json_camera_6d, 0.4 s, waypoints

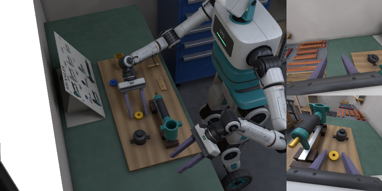R -23 89 1824, 23 97 -1, -96 23 -16, 63. L 128 255 1424, -71 62 34, -33 -71 62, 60. Base. Camera 1487, -3 -65 -76
{"right": {"position": [-0.023, 0.089, 1.824], "rotation": [0.153, -0.048, -0.987, -0.961, 0.227, -0.159], "gripper": 0.063}, "left": {"position": [0.128, 0.255, 1.424], "rotation": [-0.627, -0.330, -0.706, -0.328, -0.711, 0.623], "gripper": 0.060}, "base": [0.000, 0.000, 0.000]}

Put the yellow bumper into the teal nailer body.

{"right": {"position": [-0.023, 0.089, 1.823], "rotation": [0.151, -0.048, -0.987, -0.961, 0.227, -0.158], "gripper": 0.004}, "left": {"position": [0.128, 0.255, 1.424], "rotation": [-0.627, -0.329, -0.706, -0.328, -0.711, 0.622], "gripper": 0.060}, "base": [0.000, 0.000, 0.000]}
